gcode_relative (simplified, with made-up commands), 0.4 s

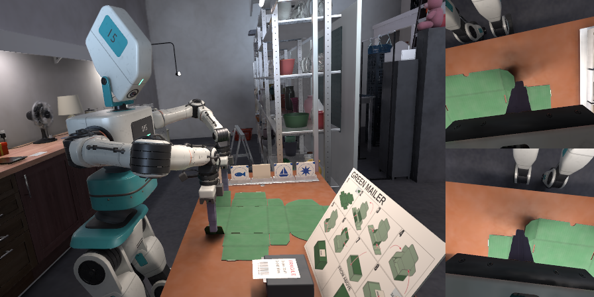R 390 -120 60, 0 1 -100, 3 100 1, 0. L 403 227 61, 0 0 -100, 3 100 0, 0. Base. Camera 550 -1011 552, -11 97 -23, 99 10 -8

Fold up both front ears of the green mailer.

T1 G91 G1 X1.9 Y56.9 Z4.7 A7.1 B-0.2 C0.1 S0.0
T2 G91 G1 X-2.5 Y-56.7 Z4.2 A-7.3 B0.2 C0.0 S0.0
